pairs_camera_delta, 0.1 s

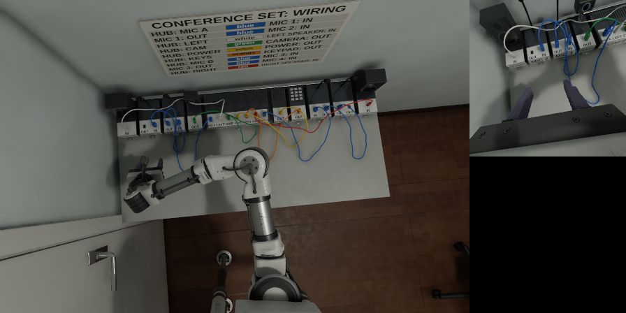R -301 24 1171, -5 -47 88, 99 -10 1, 60. Base. Camera 1319, 0 -13 -99

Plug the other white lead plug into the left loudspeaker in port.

position x=+27 y=+20 z=-3 rotation rx=+0.0 ry=+0.5 rz=+0.0 | base forward=+0 left=+0 turn_left=+0.0
